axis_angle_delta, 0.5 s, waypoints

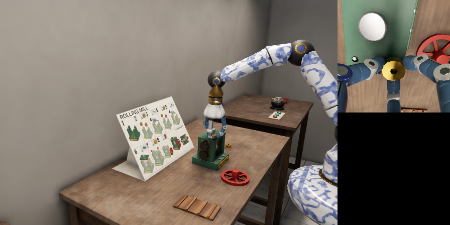R 566 5 962, 2 -4 -100, -92 38 -4, 23, tips 0 -21 147, 19 10 147, -14 8 147. Base. Camera 100 1064 1402, 53 -80 -28, -83 -56 1

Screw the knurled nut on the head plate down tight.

position: 0.2 0.1 -0.1; rotation: 0.02 -0.04 -1.00 60.7; gripper: 0.7; thumb: 0.0 1.9 -0.9; index: -2.2 -1.3 -1.3; middle: 1.9 -1.0 -1.2
base: 0.0 0.0 0.0
